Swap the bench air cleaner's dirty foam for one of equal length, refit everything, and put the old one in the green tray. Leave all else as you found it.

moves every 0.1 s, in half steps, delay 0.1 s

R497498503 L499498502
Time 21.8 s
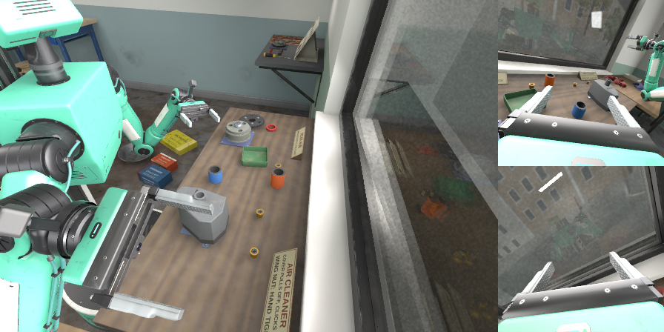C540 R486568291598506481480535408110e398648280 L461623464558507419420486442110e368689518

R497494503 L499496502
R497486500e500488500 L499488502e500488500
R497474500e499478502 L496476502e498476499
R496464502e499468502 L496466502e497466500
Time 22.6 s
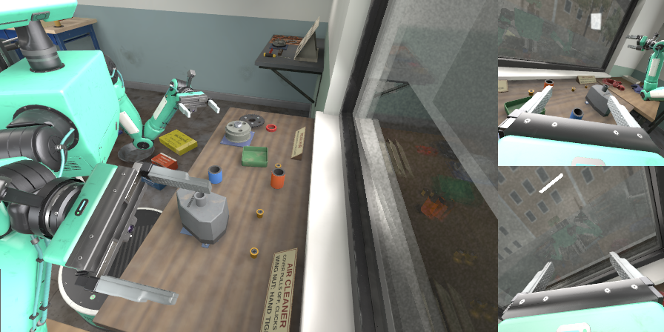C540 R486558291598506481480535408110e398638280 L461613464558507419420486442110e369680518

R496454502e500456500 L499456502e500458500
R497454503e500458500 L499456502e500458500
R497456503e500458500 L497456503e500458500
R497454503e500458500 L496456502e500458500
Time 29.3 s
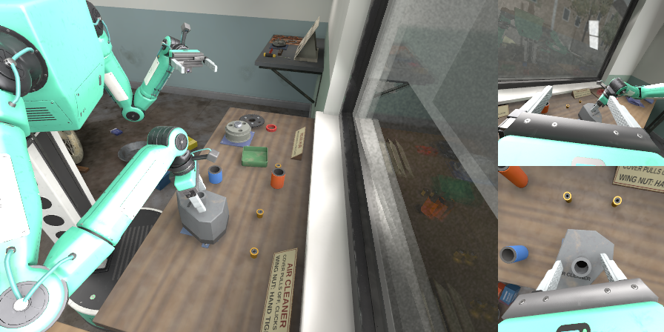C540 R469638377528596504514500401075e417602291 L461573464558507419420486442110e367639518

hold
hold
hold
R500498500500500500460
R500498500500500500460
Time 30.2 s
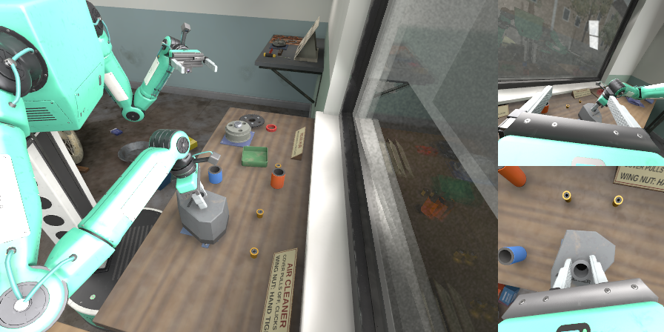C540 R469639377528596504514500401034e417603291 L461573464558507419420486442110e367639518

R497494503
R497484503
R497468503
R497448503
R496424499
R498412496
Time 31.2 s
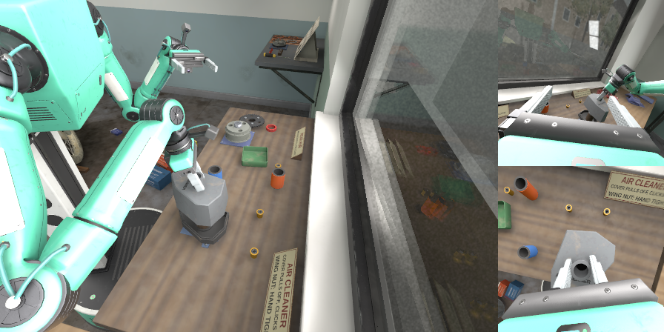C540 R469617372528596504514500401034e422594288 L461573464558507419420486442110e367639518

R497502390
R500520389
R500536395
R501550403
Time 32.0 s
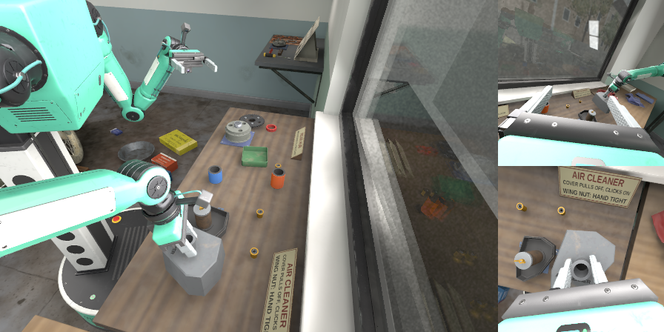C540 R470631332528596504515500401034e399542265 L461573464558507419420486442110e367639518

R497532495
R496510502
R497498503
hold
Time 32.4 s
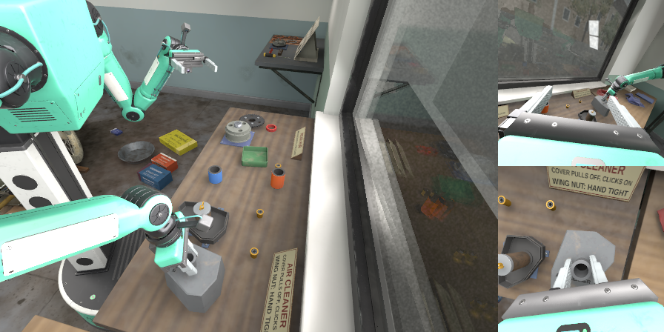C540 R470640329528596504514500401034e398546265 L461573464558507419420486442110e367639518

hold
R497514500
R497530500
R496532502
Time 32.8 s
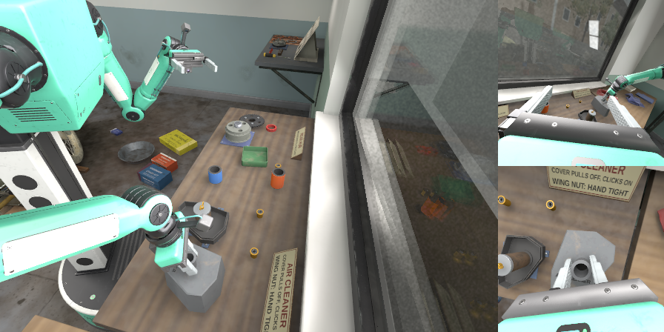C540 R470641329528596504515500401034e398547265 L461573464558507419420486442110e367639518

R497522503
R496510502
hold
hold
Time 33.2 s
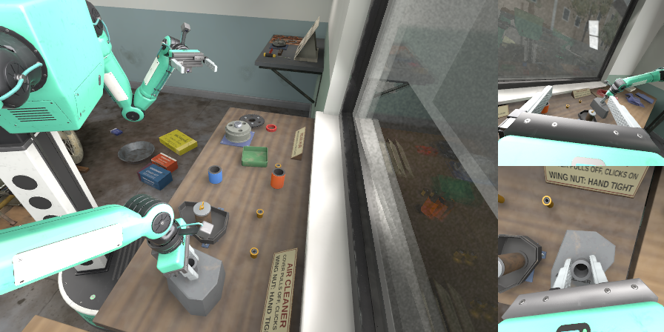C540 R470646329529596504514500401034e398553265 L460573464558507419420486442110e367639518

hold
R497506500500500500516
hold
hold
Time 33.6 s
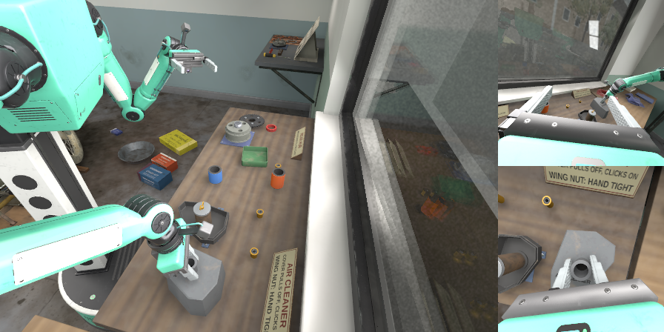C540 R470646329529596504514500401046e398552265 L461573464558507419420486442110e367639518

hold
R499498502
R499486502
R497470503
R496452507499502502500
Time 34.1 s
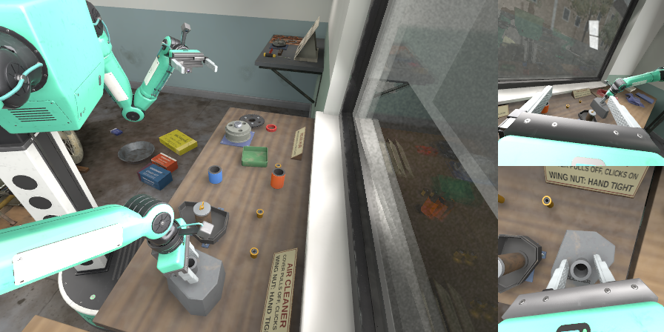C540 R470646329528596504515500401050e398552265 L461573464558507419420486442110e367639518

R497446519499506504500
R497454547499512510500
R495470577498516514500e519638521
R493482594500520516500e538672545
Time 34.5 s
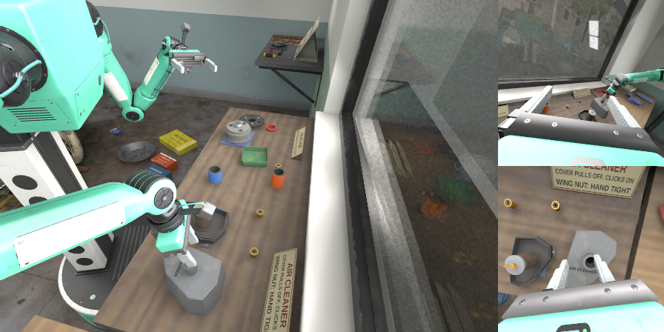C540 R469636336524597502508500400050e399553265 L460573464558507419420486442110e367639518

R494490605500520516500
R492494608500522518500
R493496607500522518500
R493500604501520517500e579584589
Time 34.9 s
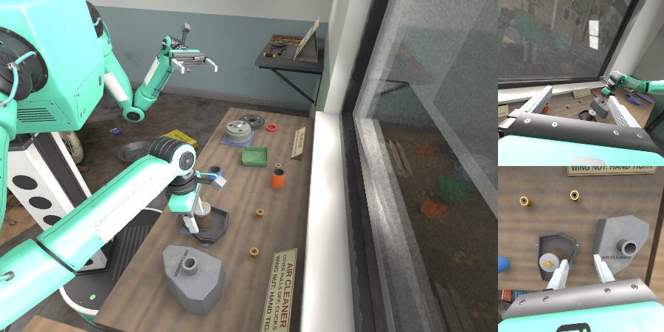C540 R468634355513599500494501400050e409588278 L461573464558507419420486442110e368639518

R492502596500518516500e582540573
R494502571501514511500e568508547
R495500546502510507500e545496528
R495500522e522496511
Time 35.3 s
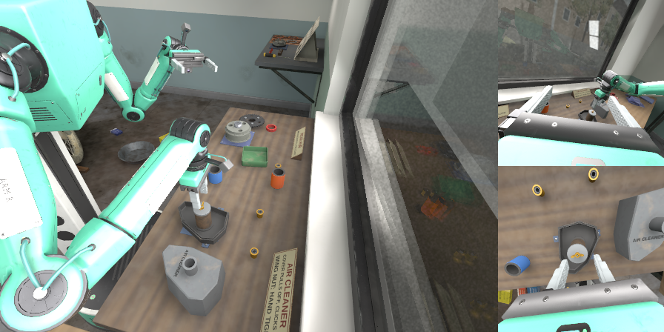C540 R468634376501600499480500402050e426599294 L461573464558507419420486442110e367639518

Re507496504
hold
hold
hold
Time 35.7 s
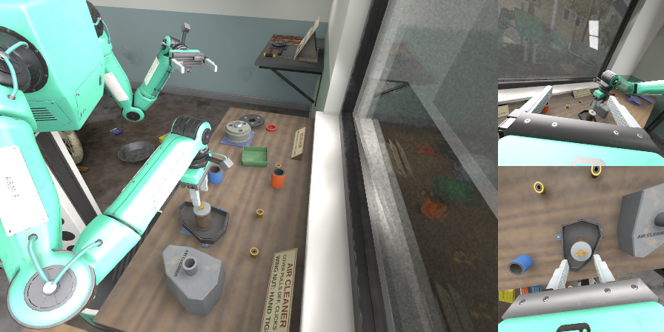C540 R467634377501600500479500402050e428598295 L461573464558507419420486442110e367639518

hold
R497508500500500500496
R496522502
R494538500500502500500
R497546500
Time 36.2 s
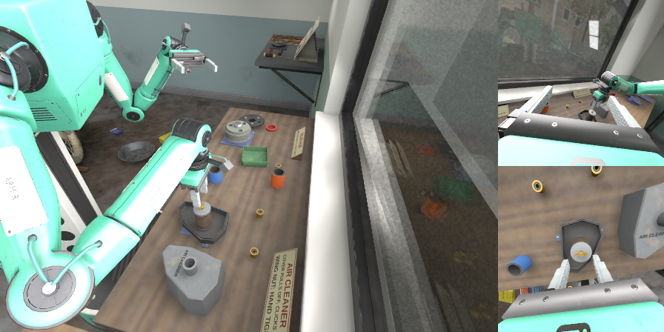C540 R467637377500600500479500402046e427599295 L461573464558507419420486442110e367639518

R497540500
R497528500
R497514500
hold
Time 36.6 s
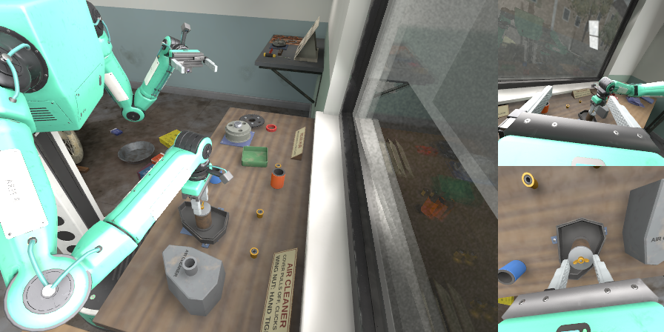C540 R467645377500600500478500402046e425601295 L461573464558507419420486442110e367639518

R499498502
hold
R499498502500500500477
hold
hold
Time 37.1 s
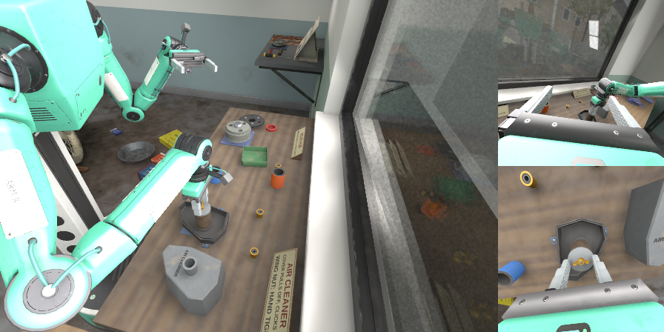C540 R467646377500600500478500402044e425601295 L461573464558507419420486442110e367639518

hold
R499498502500494500500
R499498502500458500500
R499498502500416500490
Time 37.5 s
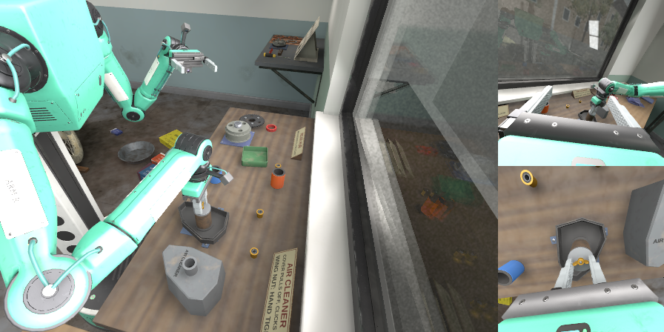C540 R467646377500600500483500401030e425601295 L461573464558507419420486442110e367639518

R499498502503396500500
R499496502503400500500
R499496502502436501500
R499496504500476500500
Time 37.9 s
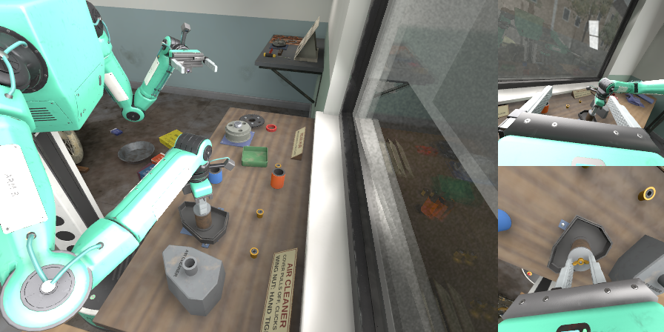C540 R467646377500600500550500413030e428596293 L461573464558507419420486442110e367639518

hold
hold
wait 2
R499496504503502500515
hold
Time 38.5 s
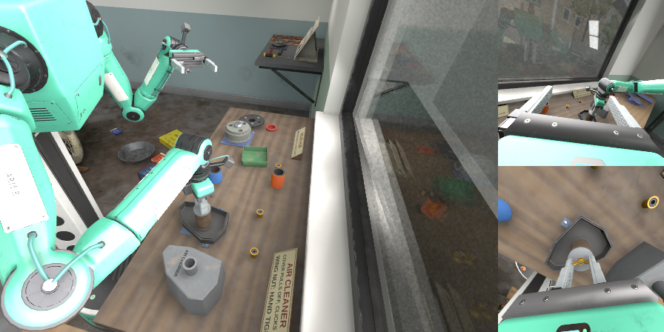C540 R467646377500600499554499416030e429595293 L461573464558507419420486442110e367639518

hold
hold
R505500504
R518500516
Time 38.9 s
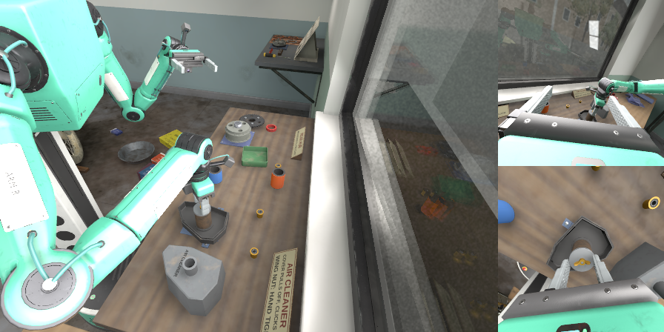C540 R467646378500600500553500415045e429595293 L461573464558507419420486442110e367639518

R518498528
R503498542
R485498542
R475498536
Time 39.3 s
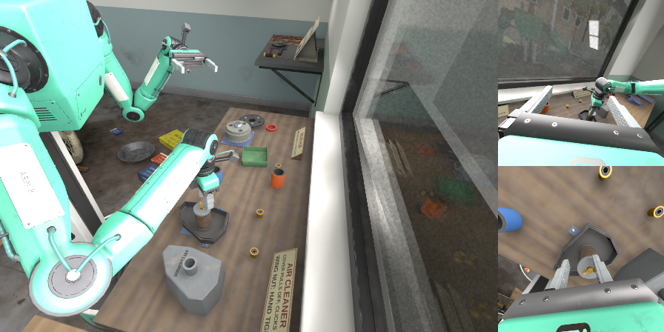C540 R469646384500600501553501415045e432598298 L461573464558507419420486442110e367639518

R463498521
R455498504500502500500
R455498485
R461498469500502500500
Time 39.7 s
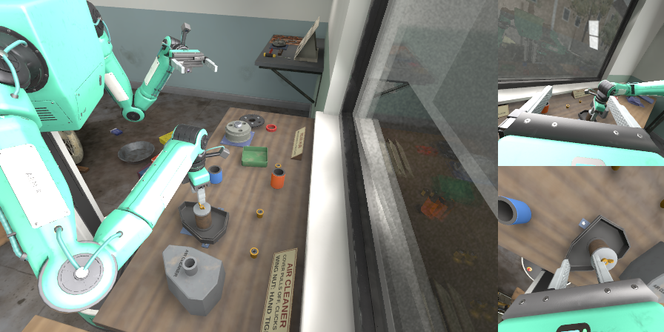C540 R462646387500600500553500415045e432601300 L461573464558507419420486442110e367639518

R477498459
R500498460500502500500
R520500470500502500500
R537500484
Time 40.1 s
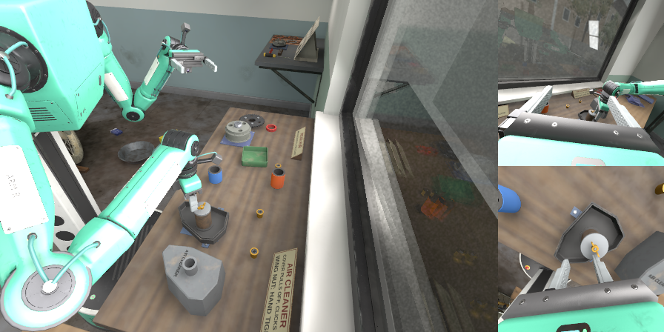C540 R459646380500600501552500414045e427597293 L460573464558507419420486442110e367639518

R544498504499504502500
R543496524
R533496536498502499500
R512498542
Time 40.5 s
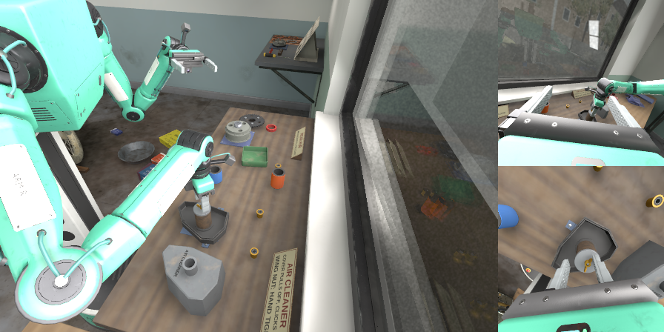C540 R467646380499600500550501413045e430597295 L461573464558507419420486442110e367639518

R489498538
R468498528501502498500
R457498511
R451498490500502500500
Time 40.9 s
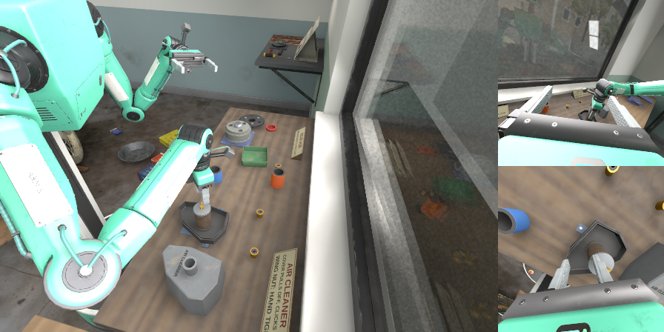C540 R465646388500600500549500413045e433601301 L461573464558507419420486442110e367639518

R457498474500502500500
R470498461
R494498461500502500500
R517500467
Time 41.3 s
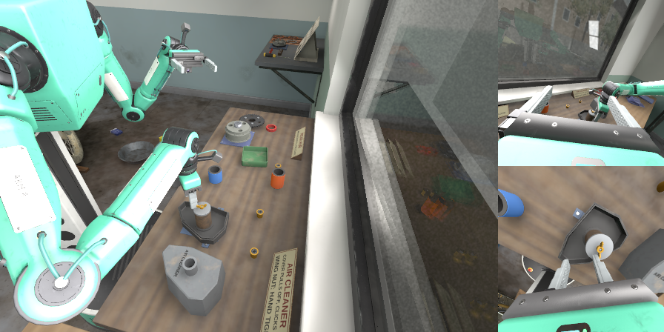C540 R458645382501600500548500412045e428599295 L460573464558507419420486442110e367639518

R534500482500502500500
R547498498500504500500
R544498516
R535498533
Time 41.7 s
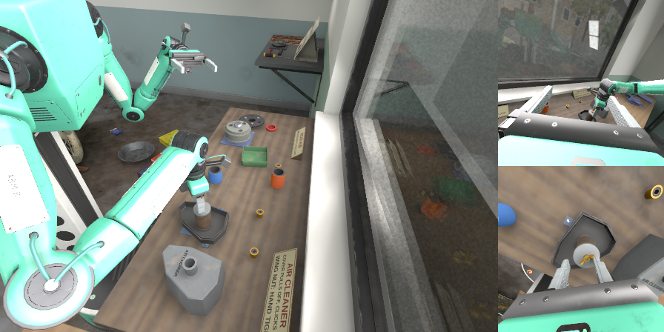C540 R466646379500600500546500411045e428596293 L461573464558507419420486442110e367639518

R516498540
R495496540500502500500
R474496530
R457498516501502498500
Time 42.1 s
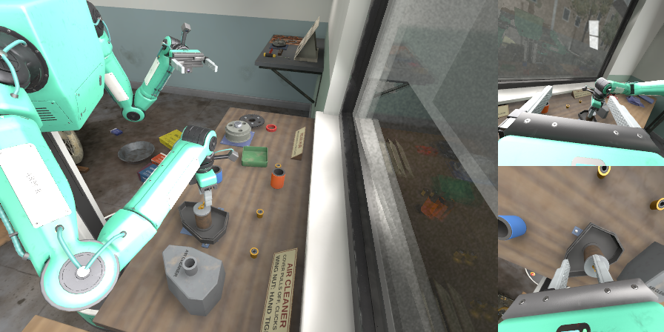C540 R468645387500600500545500411045e433600301 L461573464558507419420486442110e368639518

R451498495
R454498477500502500500
R467498464
R490498460500502500500
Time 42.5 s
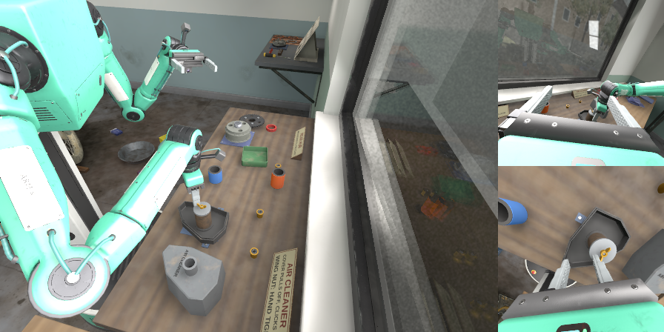C540 R459645385500600500544500410045e430601298 L461573464558507419420486442110e367639518

R511500465
R531500476499502502500
R542498494500504500500
R546498513
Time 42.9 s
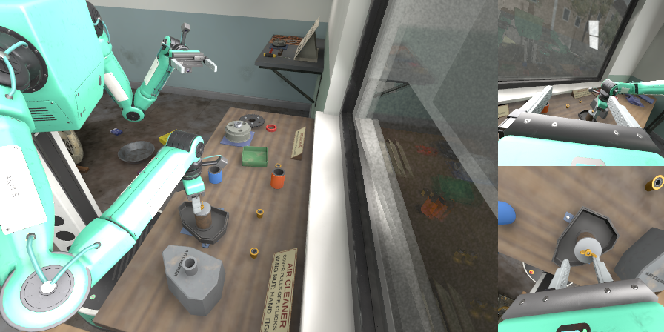C540 R463645379500600500543500410045e427597293 L460573464558507419420486442110e367639518

R538498530
R523498541498502499500
R500498540
R477496533500502500500
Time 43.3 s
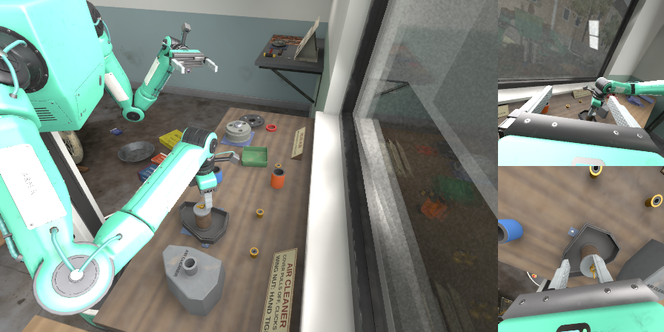C540 R469645384500600500542500409045e432599299 L461573464558507419420486442110e368639518

R460496519
R450498500
R453498481500502500500
R462498468
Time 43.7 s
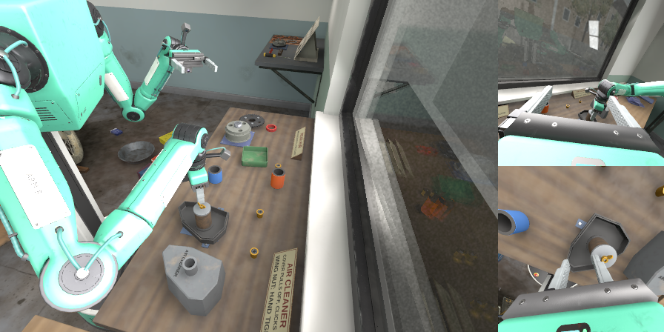C540 R462645387500600500541500409045e432602301 L461573464558507419420486442110e367639518

R486498461500502500500
R507500464500502500500
R526500475
R542498488500502500500
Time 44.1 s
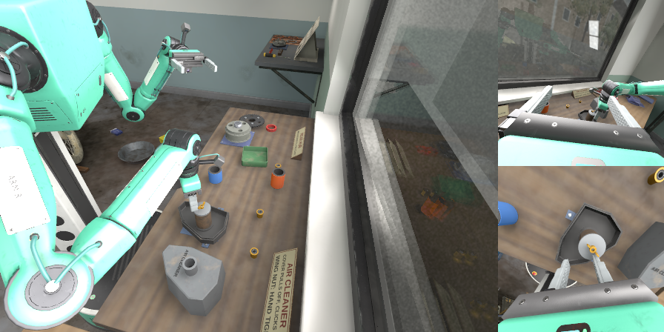C540 R460645380500600500540500408045e427598294 L461573464558507419420486442110e367639518

R546498508
R540498527500502500500
R524496536
R505498541498502499500
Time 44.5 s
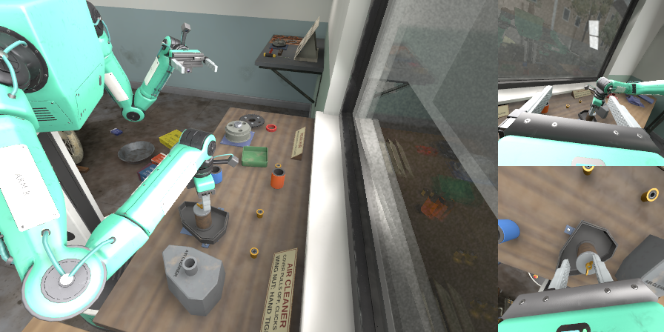C540 R469645383500600500538501408045e431598297 L461573464558507419420486442110e367639518

R483498533
R463498521500502500500
R453498502
R452498485500502500500
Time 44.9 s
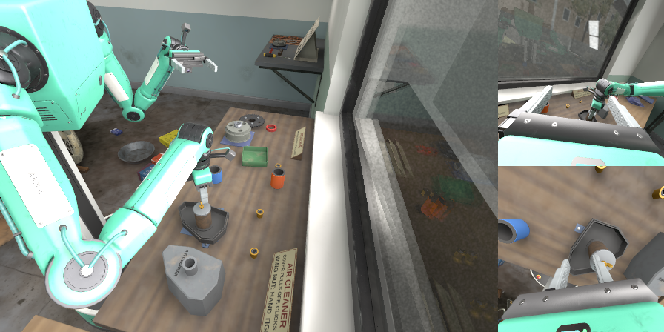C540 R465645388500600500537500407045e433602302 L461573464558507419420486442110e367639518

R462498470500502500500
R479498463500502500500
R501498464500502500500
R523498473500502500500
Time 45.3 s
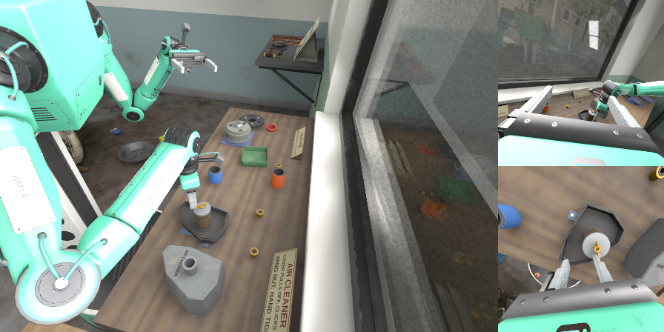C540 R459645382500600500536500407045e428600296 L461573464558507419420486442110e367639518

R528498479500502500500
R518498482
R513498488
R517498496
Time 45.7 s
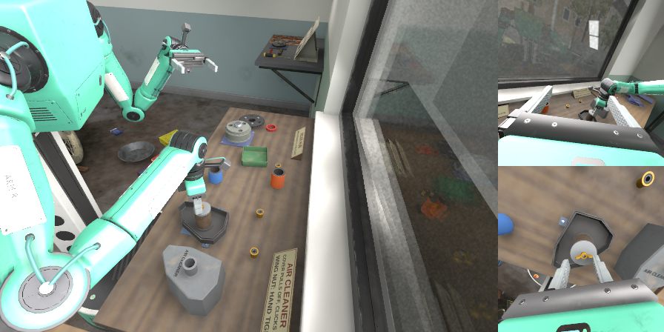C540 R464645377500600500535500406045e427597293 L461573464558507419420486442110e367639518

R518498500
hold
hold
hold
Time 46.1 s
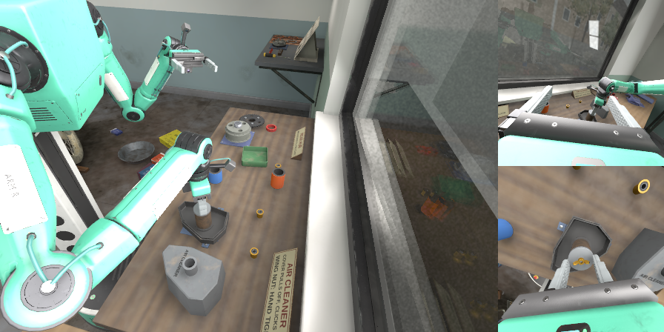C540 R467645377500600500535500406045e428596293 L461573464558507419420486442110e367639518

hold
hold
R499500502500500500481
hold
R499498502
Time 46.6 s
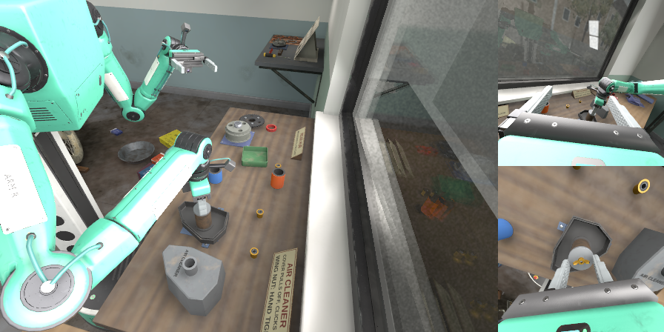C540 R467645377500600500535500406044e428596293 L461573464558507419420486442110e367639518

hold
R499498502500512500500
R499500502500532500494
R499500502498558499500
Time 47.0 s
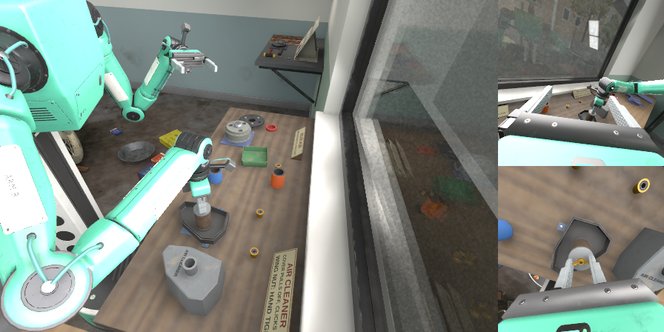C540 R467645377500600500532500405030e428597293 L461573464558507419420486442110e367639518

R497500500498582499500
R497498500500574500500
R499494502500540500500
hold
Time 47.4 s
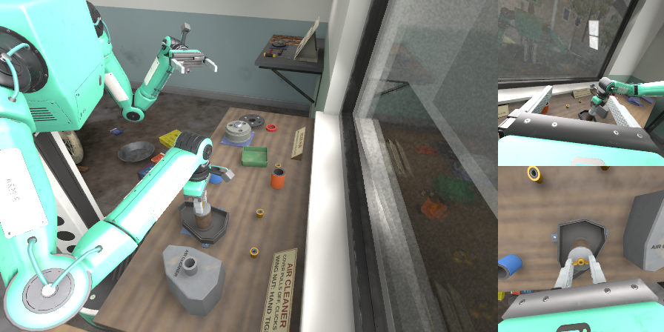C540 R467645377500600500483500401030e425600295 L461573464558507419420486442110e367639518

R499492502
hold
hold
R499492502501454498500
R499492502501408498500
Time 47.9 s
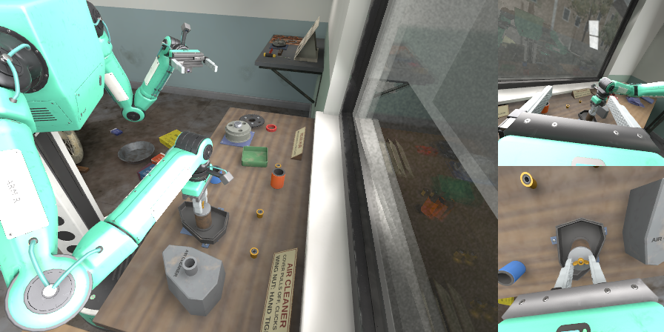C540 R467645377500600500481500402030e425601295 L461573464558507419420486442110e368639518

R499490502500390500500
R497492500502398501500
R497498500502436501500
hold
